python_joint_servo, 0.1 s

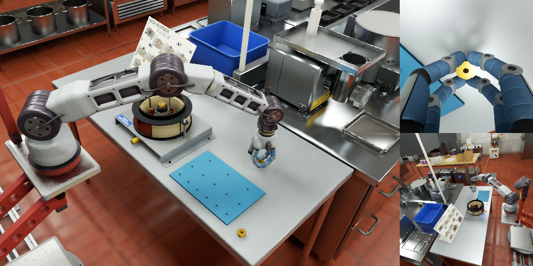R joints 37 66 53 0 61 -3, 876 -448 50, 0 1 -100, 83 -56 0, 0, tips 19 -8 146, 18 8 146, -18 7 145, -18 -7 146. Torso joints 432. Base. Camera 31 -988 1012, 52 55 -65, 74 -67 3
arm.servo_j([0.641, 1.151, 0.923, 0.009, 1.070, -0.053])
arm.gripper.move(0.000)
arm.move_thumb(0.019, -0.008, 0.146)
arm.move_index(0.018, 0.008, 0.146)
arm.move_middle(-0.018, 0.007, 0.145)
arm.move_ring(-0.018, -0.007, 0.146)
torso.move(0.432)
base.move(0.000, 0.000, 0.000)

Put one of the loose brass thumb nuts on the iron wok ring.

arm.servo_j([0.613, 1.037, 1.114, 0.008, 0.994, -0.374])
arm.move_thumb(0.018, -0.007, 0.146)
arm.move_index(0.018, 0.007, 0.146)
arm.move_ring(-0.018, -0.008, 0.146)
